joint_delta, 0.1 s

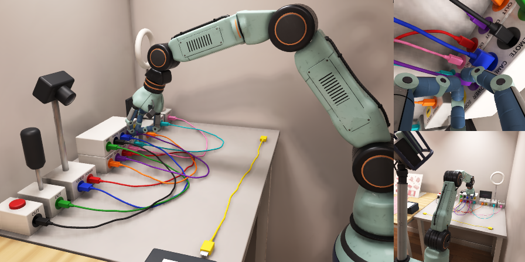R joints 4 17 79 4 46 -7, 641 -36 84, 41 0 -91, 91 2 41, 5, tips 0 -7 133, 12 4 146, -12 4 146. Torso joints 51. Base. Camera 150 843 446, 30 -89 -35, -95 -32 -2

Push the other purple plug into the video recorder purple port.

R500507488500503500495t500503499i482493489m517493489 B500500500
